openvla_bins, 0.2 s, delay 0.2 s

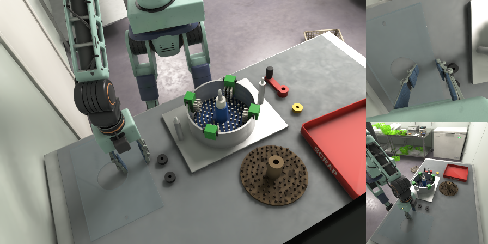R -138 111 816, 15 58 80, 90 -41 13, 54. Base. Camera 1578, -14 -59 -80

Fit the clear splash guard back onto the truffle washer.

128 122 122 128 127 126 81 128 128 128
